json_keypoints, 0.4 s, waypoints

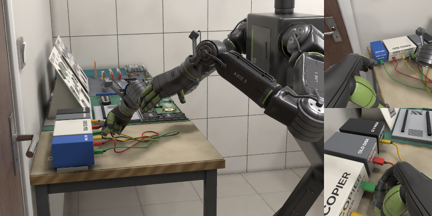R 636 -69 26, 57 15 -81, 0 -98 -18, 0, tips 18 38 105, 19 51 107, 7 45 63, -10 43 56, -22 42 51. L 465 188 203, 1 -58 -82, -100 -2 0, 96, tips 15 12 123, 21 -106 124, 4 -106 125, -13 -107 122, -28 -104 102. Base. Camera 688 1448 515, -17 -95 -25, -98 18 -2
{"right": {"points": [566.9, -86.8, 122.4, 635.8, -59.5, 27.5, 635.9, -79.2, 24.0], "thumb": [17.7, 38.5, 104.8], "index": [19.2, 51.5, 107.1], "middle": [6.7, 44.6, 63.0], "ring": [-10.0, 42.7, 56.0], "little": [-21.6, 41.5, 51.1]}, "left": {"points": [463.8, 257.4, 300.7, 407.1, 187.4, 202.5, 523.0, 189.4, 202.6], "thumb": [15.0, 12.0, 123.1], "index": [21.1, -105.6, 124.2], "middle": [4.0, -106.2, 125.3], "ring": [-12.6, -106.9, 121.5], "little": [-28.2, -104.4, 102.2]}, "base": [0.0, 0.0, 0.000]}

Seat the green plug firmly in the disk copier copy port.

{"right": {"points": [568.5, -86.2, 121.9, 637.4, -59.1, 26.9, 637.4, -78.8, 23.4], "thumb": [19.1, 52.3, 97.2], "index": [22.2, 36.9, 97.6], "middle": [6.7, 43.9, 63.7], "ring": [-10.4, 42.4, 56.1], "little": [-20.9, 40.6, 51.8]}, "left": {"points": [465.0, 257.7, 300.0, 408.3, 187.6, 201.8, 524.3, 189.6, 202.0]}, "base": [-0.1, 0.0, 0.000]}
